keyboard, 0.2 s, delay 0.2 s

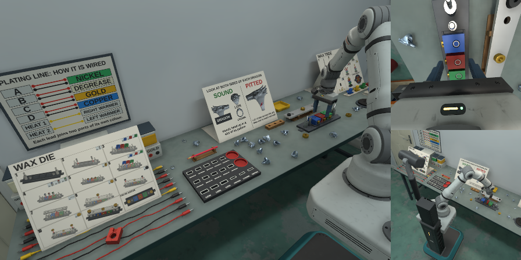R 643 603 1063, 0 100 0, -47 0 88, 62. Base. Camera 670, -5 53 85, 100 9 0

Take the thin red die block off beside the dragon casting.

> f7
